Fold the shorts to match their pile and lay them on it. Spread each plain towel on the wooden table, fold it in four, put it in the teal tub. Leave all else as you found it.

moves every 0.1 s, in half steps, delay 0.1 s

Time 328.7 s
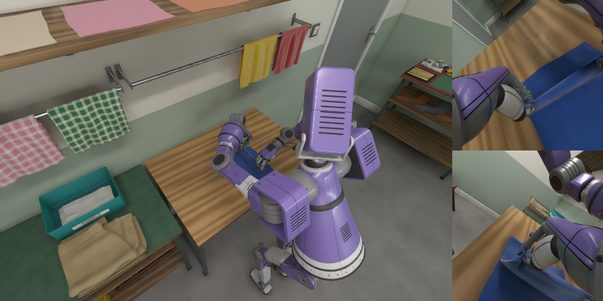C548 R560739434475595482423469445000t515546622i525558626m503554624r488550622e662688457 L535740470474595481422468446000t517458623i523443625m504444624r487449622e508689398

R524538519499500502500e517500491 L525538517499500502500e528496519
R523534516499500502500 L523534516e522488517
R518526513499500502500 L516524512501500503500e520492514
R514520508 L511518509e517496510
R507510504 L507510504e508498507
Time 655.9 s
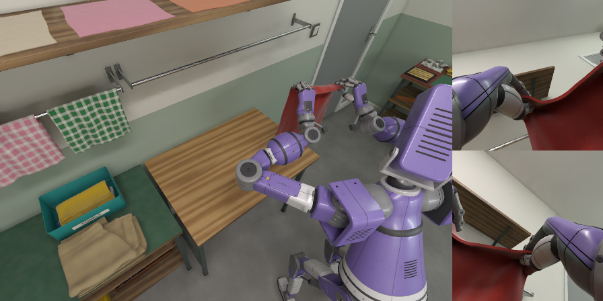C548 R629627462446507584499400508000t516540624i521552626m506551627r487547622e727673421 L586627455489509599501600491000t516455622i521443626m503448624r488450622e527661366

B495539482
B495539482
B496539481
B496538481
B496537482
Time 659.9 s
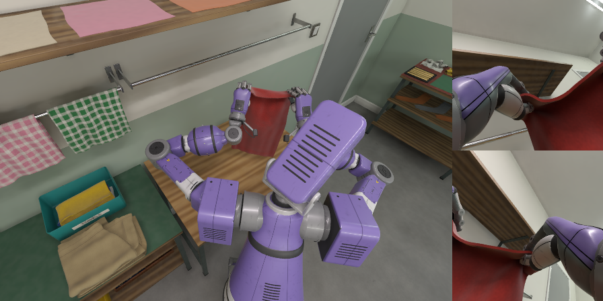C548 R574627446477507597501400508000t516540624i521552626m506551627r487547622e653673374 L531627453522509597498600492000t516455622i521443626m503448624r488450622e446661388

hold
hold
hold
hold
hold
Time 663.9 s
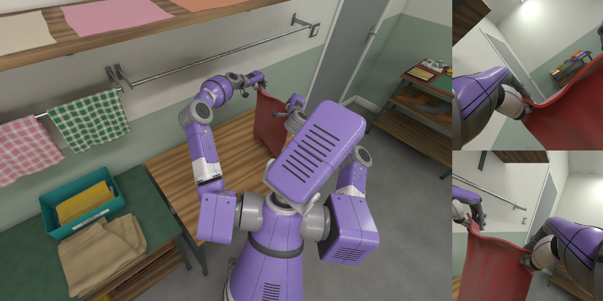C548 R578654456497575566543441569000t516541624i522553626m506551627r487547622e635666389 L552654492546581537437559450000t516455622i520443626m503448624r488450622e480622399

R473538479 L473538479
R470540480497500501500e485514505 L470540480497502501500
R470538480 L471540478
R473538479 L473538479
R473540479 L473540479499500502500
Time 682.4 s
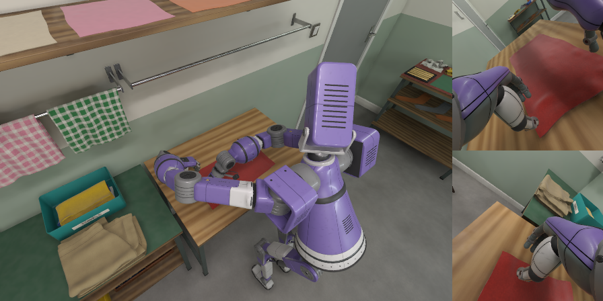C548 R491742390503600502419504442041t515519624i521575625m504575625r487576622e572688443 L465742424506600504419507442041t515481624i521425625m504425626r487425622e476665355

R499522497499500502500 L501520491
R499526497 L500526488499500502500
R499530497496500502500 L500532488
R499532497 L500532493
R500534500499500502500 L500532496
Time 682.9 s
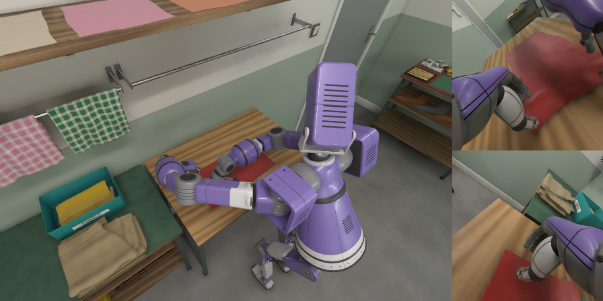C548 R491747389502600501419502442041t515519624i521575625m504575625r487576622e573692442 L465748421505600504419506441041t515481624i521425625m504425626r487425622e476667355

R498530499 L500530500
R501524498e504520489 L502524501
R500516500e506520490 L502516501
L500508500
R500502500
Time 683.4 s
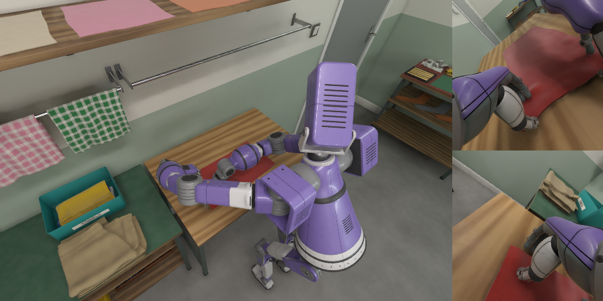C548 R491755389501600500419501442041t515519624i521575625m504575625r487576622e574697439 L465755421505600504419506441041t515481624i521425625m504425626r487425622e477672357

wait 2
R500502500 L500502500
R500506500 L500506500
R500508500 L500508500
R500508500 L500506500
R500508500 L500508500
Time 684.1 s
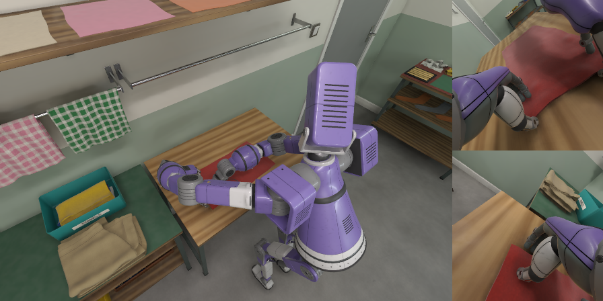C548 R491756389501600500419501442041t515518624i521575625m504575625r487576622e574697439 L465756421505600504419507441041t515481624i521425625m504425625r487425622e477672357

Rt501500501
R501508503t501502500i500498500r500496500 Lt500497500i500502500m500501500r500505500
R502508504t502510499i500494499m501497500r500494500 L503508499501500498500t501489498i500506499m500503499r500506500
Rt501501500i500499500m501500500r500497500 L504508500t501478495i500512497m500507498
R502508504t501512498i500494499m500497499r500497500 L505508503500500496500t503466489i499518495m500510497r500503500
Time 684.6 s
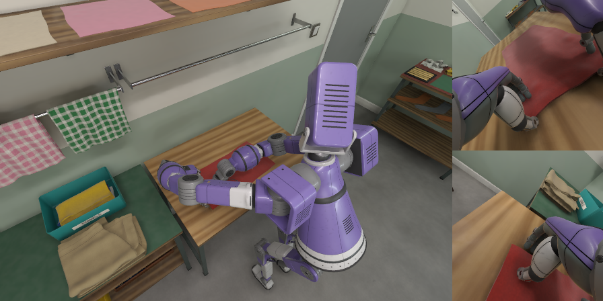C548 R491756389501600501419501441039t514520624i521572625m504574625r487572622e574697439 L465756421505600504419506441038t515480624i521427625m504426625r487429622e477673357

R502506504t503526493i499487497m500493498r500497500 L503506502502500497500t503470488i499518495m500511497r500503500
R503506502500500500500t504538486i499479494m500489497 L502504501t502485495i500511498m500508499r500505500
R503506502t504530488i499483495m500489498r500496500 L502504501501500498500t500496500i500508499r500505500
Rt502515495m500492499r500495500 L502506501t500503503i500505500m500503501r500506500
R502504504t502511496i500489497r500494500 L503506502501502498500t499504503i500503500m500501501r500503500
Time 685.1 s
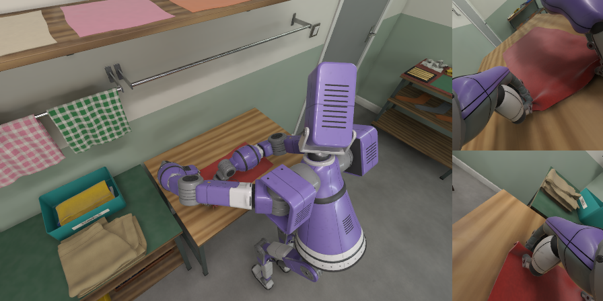C548 R492757390501600501419501441003t516544618i520561623m504564623r487567622e575698439 L466757422507600505420509441000t517452617i521440623m504438623r487435622e477674358

R502506504t501506498i500490498m500496500r500494500 L503508502501502498500t499509504i500499501m500499501r500499500
R504508505501500498500t500502500i500492499m500497500r500495500 L503508502501500498500t498514505i500495502m500497502r500497500
Rt500499501i500494499m500498500r500496500 L503508502501500498500t498515505i500494502m500497502r500497500
R506510506t500499501m500498500 L502508501501500498500t498514504m500499501r500500499
R506510506t499497502i500496499m500499500r500498500 L502510501t498514504i501497501m500500501r500501500
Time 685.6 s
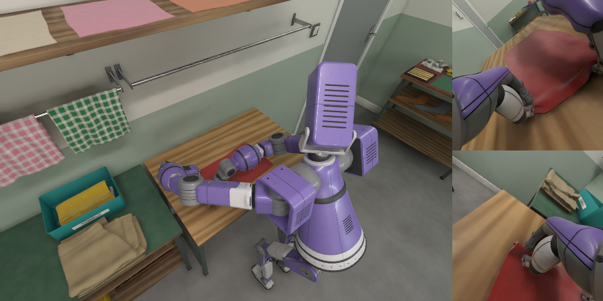C548 R492756390501600500419501441003t516543620i521561625m504561624r487559622e575698440 L467756423509599507420512442006t517459621i521439625m504437625r487436622e477674358

R506508506t500503499i500493498m500497499 L503510499499500497500t498506502i501500500r500505500
R505508507t501510497i500489497m500495499 Lt499496499i500506498m500502499r500506500
R505510507t502519491i499484494m501492497 L502510501501500498500t501483494i499513496m500506498
R505508507t503524487i499480492m501491496r500499500 L503508502t503473487i499518493m500509496
R507508508t503526486i499479491m500491496r500498500 L503504502501500498500t503476487i499516493m501509496r500501500
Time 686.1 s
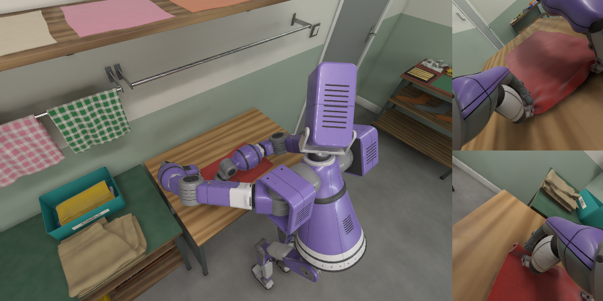C548 R493756390501600500419501441001t516543621i521560625m504559624r487557622e576698441 L467756423511599508420513442000t516456620i521444623m504440624r487442621e477675358

R506508506502500497500 L502506504501500498500t503478487i499515493m501509496r500502500
Ri497479491m500490496r500498499 L502506504501500498500t503479488
R503508502t503526485i496478491r500498499 Lt503479488i499516493m500510497r500502500
Rm501490496 Lt503478487i499517492m500510496r500502500
Rt504527485m501490496r500498500 L502508501i500518492
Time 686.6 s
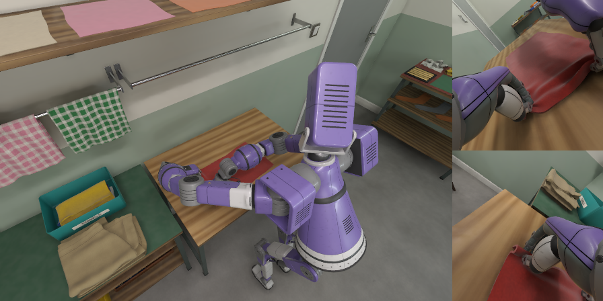C548 R494756391502600500419502441000t515544621i520559625m503558624r487555622e576698441 L468756423512599509420515442000t516451619i520444624m504441624r487444621e478676358

R501510505i499477490m501490496
Rt504528485
Rm501489495r500498500 Lt505477487r500501500
Rt504529484i494479491 Li503519492m501510496
Rt504529484m501489495 L500508500
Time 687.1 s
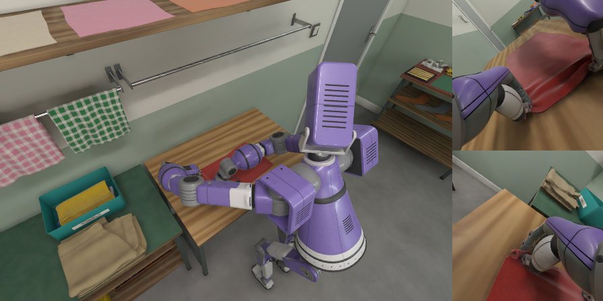C548 R494756391502600500419502441000t516544621i527556625m504557625r487553622e576698441 L468756423512599509420515442000t515451619i517444624m503442624r487446621e478676358

Lt504477487
Ri496479490r501499500 Li501520491
Rt505530484m500489495 Lr500501500
R501506505i497478490 L500504500
R501498505t506530483m501488495r500499500 L502498501t504476486
R501488505i498477489r500498500 L501488503m501510495
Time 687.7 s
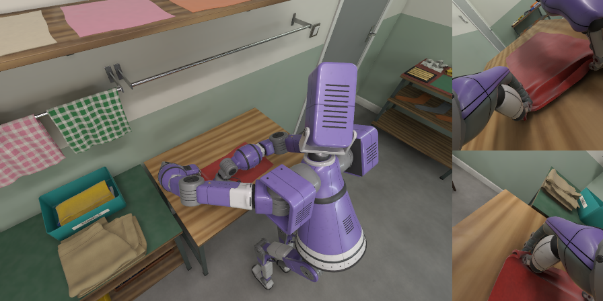C548 R495756391502600500419502441000t514544622i522557625m503557625r488552622e577698441 L468756423513599509420515442000t515451620i518444624m503442624r487447621e478675358

R502476504502500501500t506530483i498476489 L502476504499502502500
R504468505m500488494 L507470504498502503500i502522491m501508497
R508466507 L509466505i502522490r500501500
R508468507499500502500t506531482m501487494 L510468506497500501500t501510505i503501500m500498502r500502500
R505480503t506532482r500499500 L508480507t500508505i502504500m500501502
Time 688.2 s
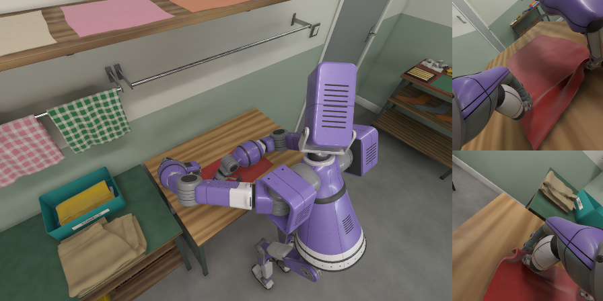C548 R496750393502600502419502441000t514543622i523556626m503556625r488550622e577695445 L470750424511599508419513442000t515449619i519443625m504447623r487448621e476670356

Lm500502501
L500502500500500500500i500506500m500503501
Lt501493498i499506498m500502499
Ri496476489 Lt501494498m500502499
L500500500500498500500t501496499i500503498m500501499
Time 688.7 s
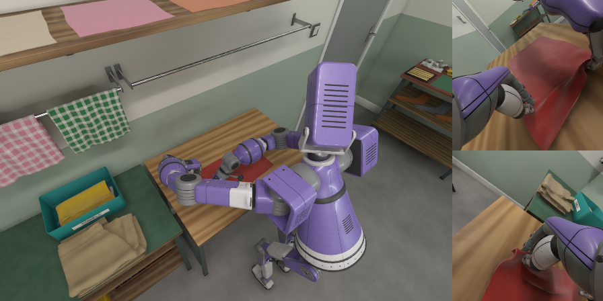C548 R496747393501600501419501441000t515544622i523556626m505556626r488549622e578695446 L470747425510599507419512442000t515456624i521447626m504448625r487449621e476669355

L498500496500492500500t501501500i500501499m500499500r500497500
R500500500i497476488 L496500491500488500500t500505500i500498500m500496500r500495500
L496500491500486500500t500510500i500494500m500492500r500491500
L495500493500486500500t500506500i500497500m500496500r500496500
L495500493499484502500t500509500i500493500m500493500r500493500
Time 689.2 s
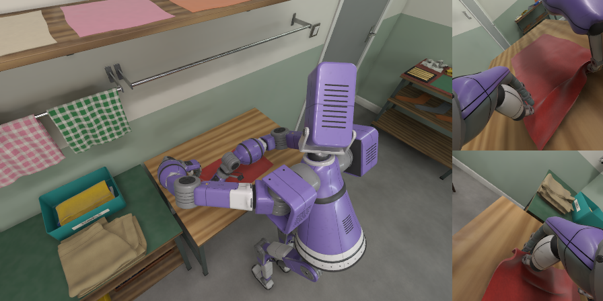C548 R496747393501600501419501441000t514543623i522556626m505556626r488549622e578695446 L470747424510599508424512436001t515460624i521444625m504444625r487444621e475668352

L496502491499484502500t500505500i500496500m500496500r500496500
L496502491500486500500t500507500i500493500m500493500r500493500
L496502491500486500500i500497500m500496500r500496500
L496500491500486500500t500506500i500494500m500494500r500494500
L496500491500486500500i500496500
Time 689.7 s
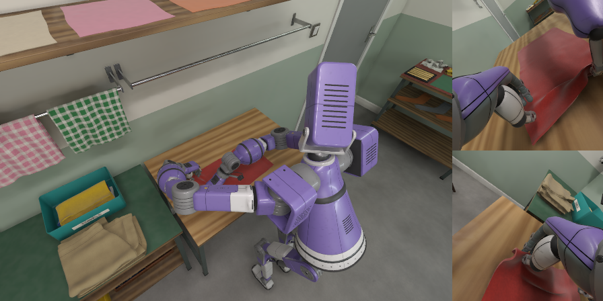C548 R496747393501600501419501441000t514543623i522556626m505556626r488549622e578695446 L468747422508599508434511426020t515471624i521435625m504435625r487435621e475666345

L496500491500486500500t500506500i500494500m500494500r500494500
L495500493500486500500
L495500493499484502500t500506500i500495500m500495500r500495500
L498502492499486502500i500496500r500496500
L496502491500486500500t501506500i500495500m500495500r500495500
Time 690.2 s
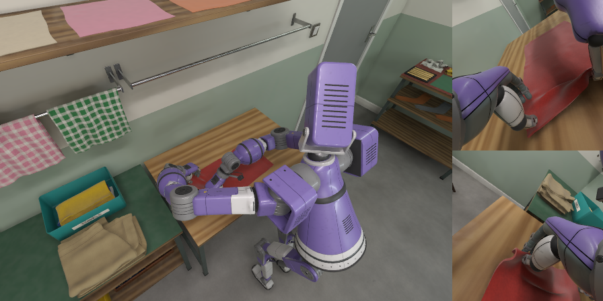C548 R496747393501600501419501441000t514543623i522556626m505556626r488549622e578695446 L467747419506599509445511417035t514478624i521428625m504428625r487427621e475665340

L495500493500488500500
hold
hold
hold
L502508501
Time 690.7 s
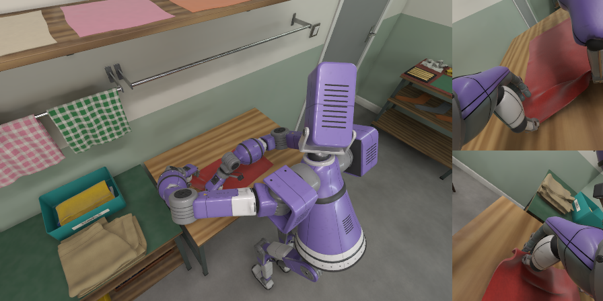C548 R496747393501600501419501441000t514543623i522556626m505556626r488549622e578695446 L466748418505599509451510413046t515484624i521423625m504423625r487423621e475664337

L500516500
L500518500
L500518500
L500516500
L500516500
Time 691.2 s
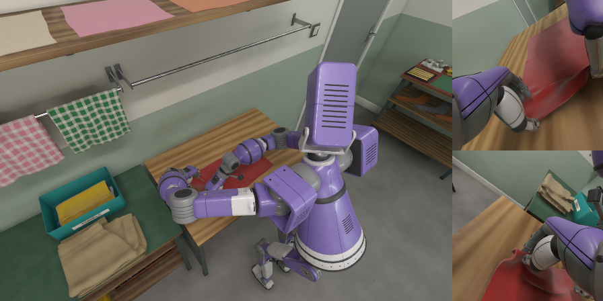C548 R496747393501600501419501441000t514543622i522556626m505556626r488549622e578695446 L467751418505599509451510413046t515484624i521423625m504423625r487423621e475666338

L500516500
L500516500
hold
hold
L500500500
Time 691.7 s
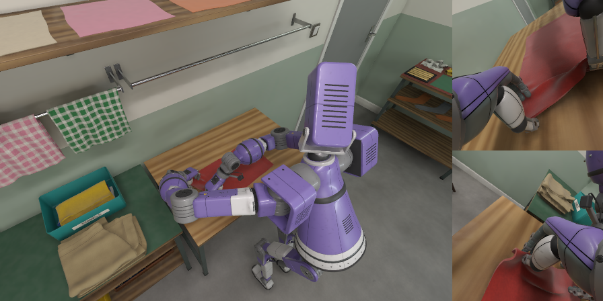C548 R496747393501600501419501441000t514543622i522556626m505556626r488549622e578695446 L467755418505599509451510413046t515484624i521423625m504423625r487423621e475669339

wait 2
L500502500
L500506500
L499508502
L500508500t500500501
L500510500
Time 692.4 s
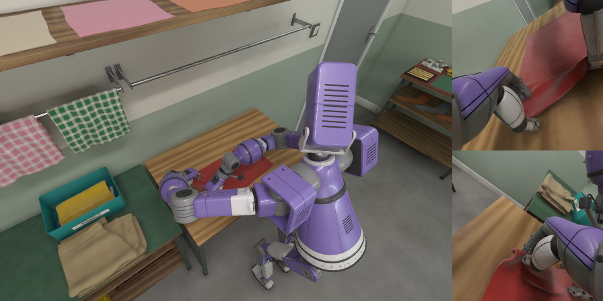C548 R496747393501600501419501441000t514543622i522556626m505556626r488549622e578695446 L467756418505599509451510413046t516484624i521423625m504423625r487423621e475669340

Lt499497501i500501500m500502500r500501500
L502508501501500498500t499493500i500503500r500506500
L502508501504500498500t500484498i499509499m500504500
L503508502t501472493i499515497m500507498r500505500
L503506502504500498500t503462487i499520495m500511497r500504500
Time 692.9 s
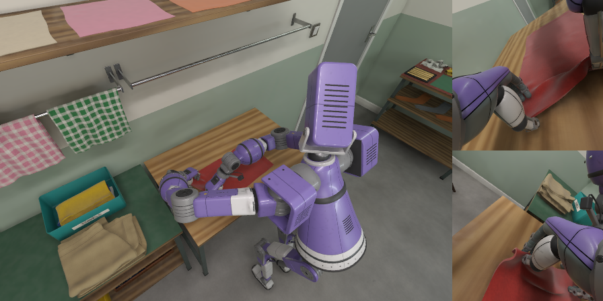C548 R496747393501600501419501441000t514543622i522556626m505556626r488549622e578695446 L466756418505599509451511413040t516481624i521427625m504425625r487427621e475669340

L502502504505500499500t502476491m500510498r500506500
L502502501505500499500t500495499i500506499r500507500
L503504502504500498500t499503502i500504500m500503501r500506500
L502506504t499505503i500503500m500502501r500504500
L502506504503500499500t499507503i500501500m500500501r500501500
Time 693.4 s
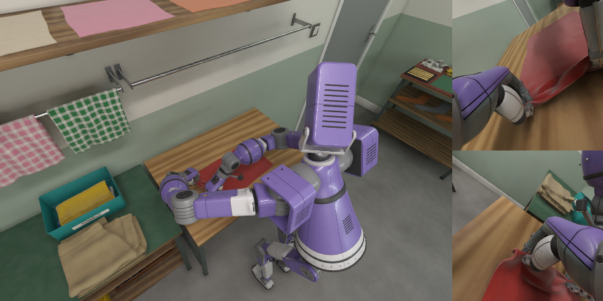C548 R496747393501600501419501441000t514543622i522556626m505556626r488549622e578695446 L467756419507599513452515414004t517456619i520439623m504436623r487436621e475671339

L502506501504500498500t499511504i501497501m500498501r500498500
L502506501t499513504i501495502m500497501r500496500
L501506503501500498500t499509503m500498501r500499500
L502508501503500499500t499510503i500498501m500500501r500499500
L502508501504500498500t499507502i500502500m500502500r500502500
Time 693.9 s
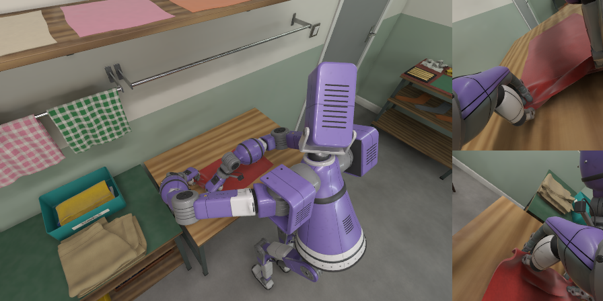C548 R496747393501600501419501441000t514543622i522556626m505556626r488549622e578695446 L468756420509598516452518414014t516464622i521435625m504434625r487435621e476672340

L502510501t499501501i500504499m500501500r500505500
L502510501501500498500t501489497i499510497m500504498
L503508502503500499500t502476491i499515495m501507497
L504506505504500498500t504470485i499518493m501510496r500502500
L502502504504500498500r500502500
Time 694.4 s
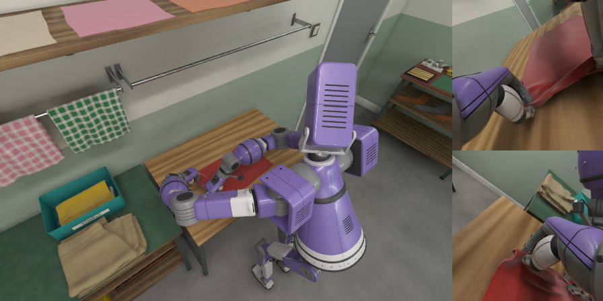C548 R496747393501600501419501441000t514543622i522556626m505556626r488550622e578695446 L468757421510598518452521414002t517457621i520442624m504438624r487440621e476673339

L503504502t503476487i499517493m500508497r500502500
L502506504503500499500m500508497r500502500
L502506504504500498500t503476487i500519492m500509497r500502500
Rr500499499 Lr500502500
hold
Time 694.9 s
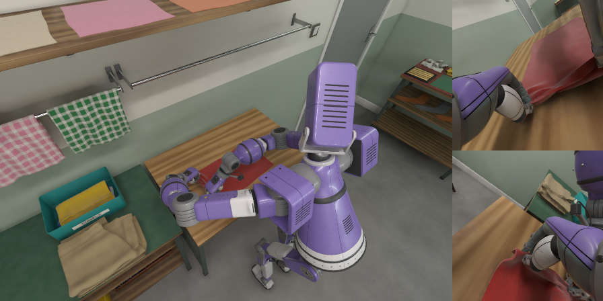C548 R496747393501600501419501441000t514543623i522556626m505556626r488550622e578695446 L469757422512597521453524415000t517454620i519442624m504441624r487443621e476675339

Lt503475486i501520492m501509497r500502500
L502508501
hold
Lt501474485i498521491m500510496r500501500
hold
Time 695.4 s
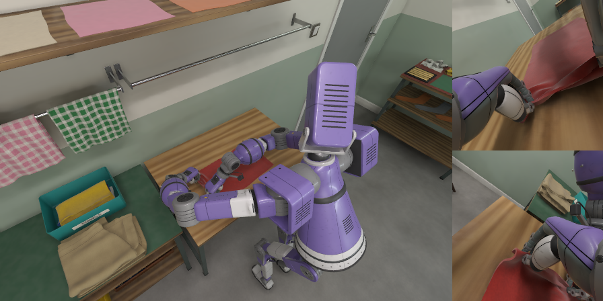C548 R496747393501600501419501441000t514543622i522556626m505556626r488549622e578695446 L469757422512597522453525415000t519454621i523442625m505441624r487445621e476675339

hold
Lr500501500
L498508499
L498506499
L498502499497502501500
L500498500
R500498500 L501490503496504502500
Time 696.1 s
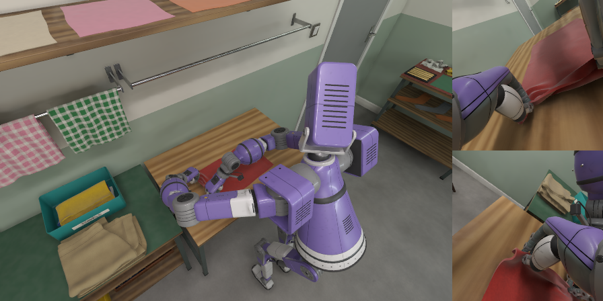C548 R496747393501600501419501441000t514543623i522556626m505556626r488550622e578695446 L469756422512597522452525416000t517454620i516443624m504443624r487447621e476675339

L501482503496508502500t503474485m501509496
R500496500 L504476505496510502500i503521491
R500496500 L506474506496512502500
R502494501499500502500 L509474508495514501500m500509496
R503492502 L507476508495516501500t499473485r500501500
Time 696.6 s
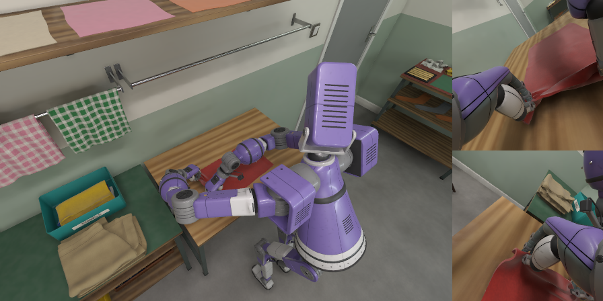C548 R496746393501600501419501441000t514543622i522556626m505556626r488549621e578694446 L470752423511598518446521419000t522453621i524443625m505447623r487447621e475671341

R503492502 L507478508496516502500
R501492503 L507480508496514502500i494521491m500502500r500501500
L506484506496510502500t498473484i494522490r500502500
R502496501 L504488505497508501500i495523490
Li499524489m500502499
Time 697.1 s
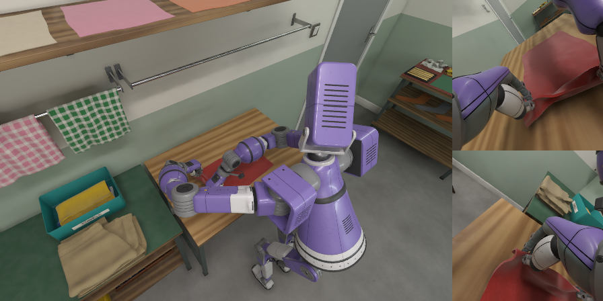C548 R497744393500600501419500441000t514543622i522556626m505556626r488549621e579694447 L472746425511599512435517426000t519452621i521442625m504452621r487448621e475668345

R500500500
hold
L500500500
hold
hold
R505496503499500502500 L504496505
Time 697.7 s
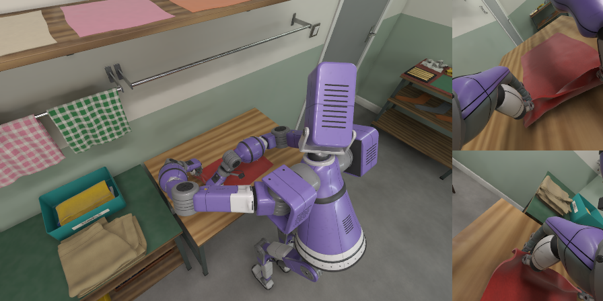C548 R497744393500600501419501441000t514543622i522556626m505556626r488549621e579694447 L472745425512599512434516427000t519452621i520442626m504452621r487449621e475667346

R509490508 L511490509499502502500
R515482513497500501500 L517482514
R520478516497500501500 L521476519498504503500
R523474520499500502500 L525472521498506503500
R525470521499500502500 L528468523498506503500
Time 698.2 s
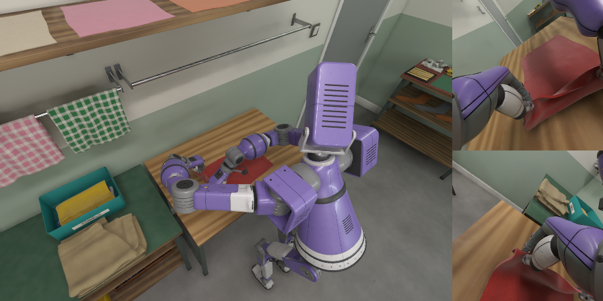C548 R501740396499600499419498441000t514543622i522556626m505556626r488549621e582693451 L476741428510599510432514428000t519452621i520442626m504452621r487449621e475665347

R526468522498500503500 L528468523496504502500
R526468522496500502500 L528466523496504502500
R526468522 L530466524498506503500
R526468522499498502500 L530466524498506503500
R525468521498498503500 L526468522496504502500
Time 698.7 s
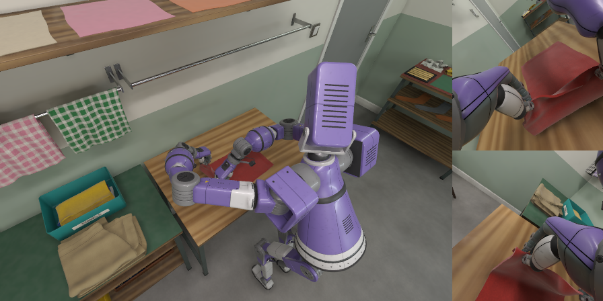C548 R508731402496600497419495441000t514543622i522556626m505556626r488549621e589691459 L484732435507599507428510432000t519452621i520442626m504452621r487449621e475659350

R525468521 L528466523496504502500
R526468522497500501500 L527468525498506503500
R526472522497500501500e530482524 L527468525498506503500e507472525
R525472524498500503500 L530470524
R526472522 L530472524496504502500t501473484
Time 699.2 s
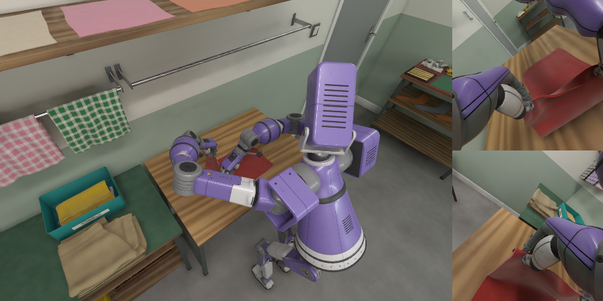C548 R515723408494600495420492441000t514543622i522556626m505556626r488549621e597687465 L491723441504600505425506435000t519452621i520442626m504452621r487449621e476653356

R526476522497500501500 L530474524496506502500
R528478523497500501500 L531474527498506503500
R528480523496500502500 L531478527498506503500
R528482523498498503500 L530480524498506503500
R530484524 L532484525498504503500
